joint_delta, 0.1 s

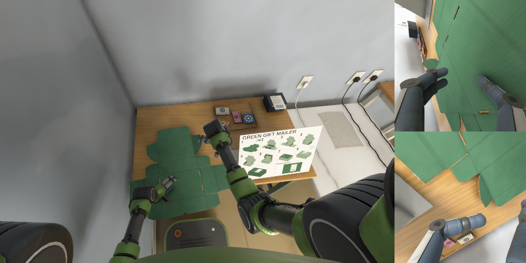R joints -14 6 85 -27 -100 -50, 515 -154 142, 26 13 -96, 39 89 22, 59, tips 0 27 115, 12 103 128, -12 103 128. L joints -7 -21 88 9 -58 -43, 368 98 48, 54 -57 -62, -43 44 -79, 54, tips 0 40 147, 12 -31 147, -12 -31 147. Torso joints 833. Base. Camera 99 -8 1022, 51 -5 -86, -10 -99 0

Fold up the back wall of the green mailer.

R502531370418603562501t500500500i500500500m500500500 L518454557490472443519t500518499i500500500m500500500 B500500500
